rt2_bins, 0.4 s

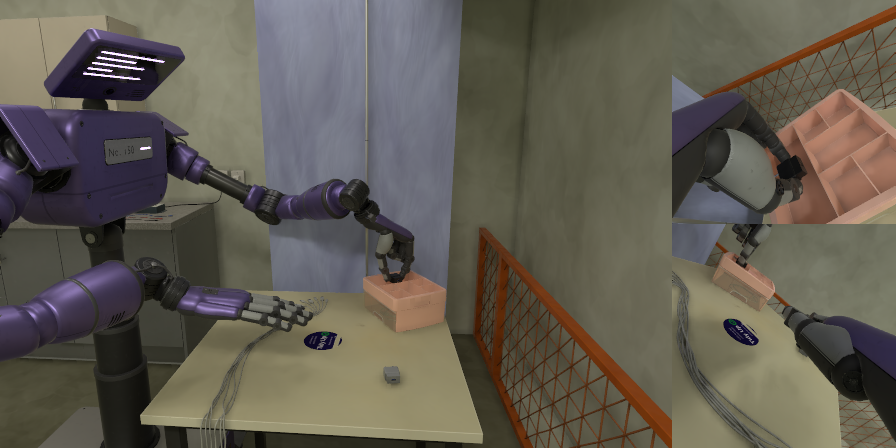R 560 -239 819, 32 8 -94, 91 24 33, 52, tips 97 182 130, 46 251 169, 7 269 178, -30 253 170, -70 215 149. L 974 211 883, 0 -1 -100, -87 -49 1, 17, tips 26 -52 218, 26 -112 219, 11 -79 110, -17 -74 98, -38 -74 89. Camera 920 -1317 1430, -10 97 -23, 99 10 -2

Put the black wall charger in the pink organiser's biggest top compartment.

0 128 128 128 128 128 128 176 128 128 128 128 128 128 128 128 128 128 128 128 128 128 128 128 128 107 128 128 128 252 128 128 128 128 128 128 128 128 128 128 128 128 128 128 128
